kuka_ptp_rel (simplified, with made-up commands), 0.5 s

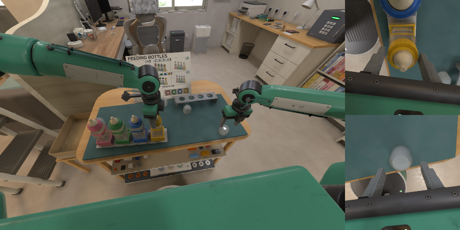R joints 98 76 -107 128 -95 80 -124, 431 -355 797, 1 0 -100, -6 -100 0, 67. L joints 112 19 -111 114 105 -70 163, 463 14 867, 0 0 -100, 96 -27 0, 63. Torso joints 497. Base. Camera 130 -14 1283, 64 -10 -76, -15 -99 0

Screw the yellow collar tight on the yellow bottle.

L: PTP_REL {A1 -2.52, A2 0.85, A3 2.73, A4 0.04, A5 -1.83, A6 -2.64, A7 -33.87}
L: GRIP(52.2)
